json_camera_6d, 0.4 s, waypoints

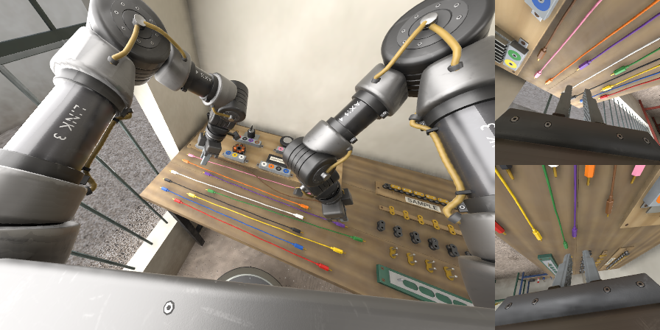R 292 149 506, 61 58 54, 18 -77 62, 21. L -168 -22 639, -46 63 63, 20 76 -61, 22. Base. Camera 577, 0 -63 -78
{"right": {"position": [0.292, 0.149, 0.506], "rotation": [-0.772, 0.276, 0.572, 0.183, -0.765, 0.617], "gripper": 0.021}, "left": {"position": [-0.168, -0.022, 0.639], "rotation": [0.868, 0.156, 0.471, 0.196, 0.765, -0.614], "gripper": 0.022}, "base": [0.000, 0.000, 0.000]}

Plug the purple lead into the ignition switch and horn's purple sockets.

{"right": {"position": [0.313, 0.171, 0.528], "rotation": [-0.694, 0.195, 0.694, 0.379, -0.720, 0.581], "gripper": 0.021}, "left": {"position": [-0.164, 0.006, 0.659], "rotation": [0.723, 0.609, 0.327, -0.347, 0.729, -0.590], "gripper": 0.022}, "base": [0.000, 0.000, 0.000]}
